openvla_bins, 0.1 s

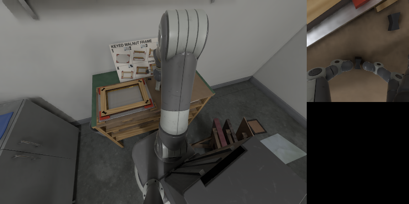R 48 -133 851, 0 55 83, 23 -81 54, 23, tips 0 -24 158, 30 124 157, 0 22 160, -30 125 157. Base. Head -29 56. Camera 663, 0 -56 -83

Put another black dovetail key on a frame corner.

128 128 128 128 128 128 28 128 132 128 128 128 128 128 125 128 128 128 128 128 128 128 128 128
